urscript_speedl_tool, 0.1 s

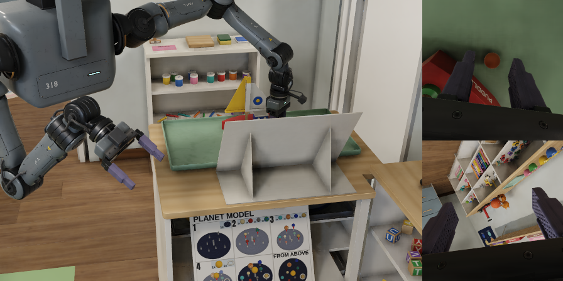R -158 701 1133, 75 54 -38, 61 -32 72, 94. L 248 942 1824, 0 100 0, -58 0 -82, 44. Base. Camera 1746, 0 48 88, 100 0 0

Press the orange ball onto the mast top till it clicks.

speedl(in_tool([0.000, 0.000, 0.000, 0.00, 0.00, 0.00]), a=5) # right
rq_move(0) # right
speedl(in_tool([0.001, -0.001, 0.054, 0.00, 0.00, 0.00]), a=5) # left
rq_move(136) # left
set_base([0.000, 0.000, 0.00])
